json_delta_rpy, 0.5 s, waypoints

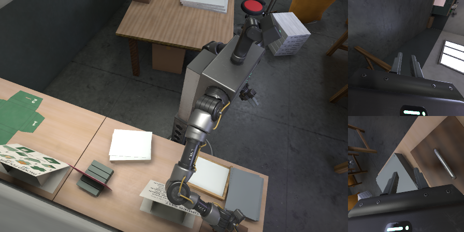R 508 -458 177, 48 36 -80, -16 -86 -48, 42. L 257 299 210, 86 0 -50, 50 0 86, 22. Base. Camera 184 -790 1386, -24 46 -85, 81 58 8

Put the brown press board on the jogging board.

{"right": {"position": {"x": -33.1, "y": -86.2, "z": -52.6}, "rotation": {"roll": -4.9, "pitch": -3.5, "yaw": 15.4}}, "left": {"position": {"x": 0.1, "y": 0.0, "z": -0.1}}}
